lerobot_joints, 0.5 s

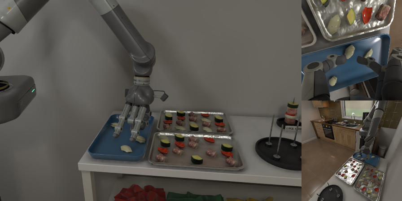R joints -31 42 -27 110 3 46 106, 540 33 50, -10 -16 -98, -51 -84 19, 27, tips 0 -26 158, 30 119 162, 0 24 160, -30 124 158. Torso joints 849. Base. Camera 455 -827 491, 14 93 -35, 99 -15 -1
{"j1.pos": -30.6, "j2.pos": 41.7, "j3.pos": -27.0, "j4.pos": 109.7, "j5.pos": 2.5, "j6.pos": 46.4, "j7.pos": 106.0, "grip.pos": 17, "thumb_x.pos": 0.0, "thumb_y.pos": -26.3, "thumb_z.pos": 157.6, "index_x.pos": 30.3, "index_y.pos": 118.5, "index_z.pos": 162.3, "middle_x.pos": 0.0, "middle_y.pos": 23.6, "middle_z.pos": 159.6, "ring_x.pos": -30.3, "ring_y.pos": 123.5, "ring_z.pos": 158.1, "t1.pos": 849.4, "forward.pos": 0.0, "left.pos": 0.0, "turn_left.pos": 0.0}

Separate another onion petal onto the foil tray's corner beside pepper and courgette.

{"j1.pos": -31.1, "j2.pos": 42.6, "j3.pos": -27.7, "j4.pos": 109.2, "j5.pos": 3.8, "j6.pos": 47.8, "j7.pos": 109.1, "grip.pos": 18, "thumb_x.pos": 0.0, "thumb_y.pos": -26.2, "thumb_z.pos": 157.7, "index_x.pos": 30.3, "index_y.pos": 122.0, "index_z.pos": 159.0, "middle_x.pos": 0.0, "middle_y.pos": 23.7, "middle_z.pos": 159.5, "ring_x.pos": -30.3, "ring_y.pos": 124.1, "ring_z.pos": 157.6, "t1.pos": 849.4, "forward.pos": -0.2, "left.pos": 0.0, "turn_left.pos": 0.0}
